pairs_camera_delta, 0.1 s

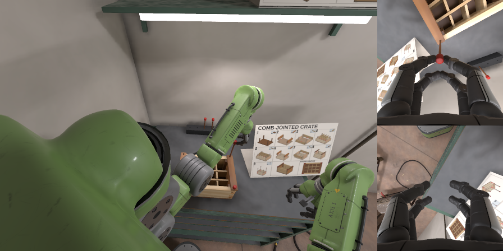R 439 312 596, 0 70 72, -45 -64 62, 38, tips 18 -27 147, 18 27 147, -18 26 147, -18 -26 146. L 224 61 704, 9 61 79, -83 -39 40, 9, tips 18 11 146, 18 -14 146, -18 -5 145, -18 5 145. Base. Head 50 46. Camera 812, 0 -70 -72

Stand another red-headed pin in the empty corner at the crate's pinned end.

R: position x=+0 y=+0 z=+0 grip=+1 thumb thumb_x=+0 thumb_y=+1 thumb_z=+0 index index_x=+0 index_y=+0 index_z=+0 middle middle_x=+0 middle_y=+0 middle_z=+0 ring ring_x=+0 ring_y=+0 ring_z=+0 | L: position x=+1 y=+6 z=+7 rotation rx=-0.1 ry=+0.0 rz=+0.0 grip=-9 thumb thumb_x=+0 thumb_y=-17 thumb_z=-9 index index_x=+0 index_y=+26 index_z=-13 middle middle_x=+0 middle_y=+22 middle_z=-13 ring ring_x=+0 ring_y=-23 ring_z=-13 | base forward=+0 left=+0 turn_left=+0.0 | head pan=-0.1 tilt=+0.0
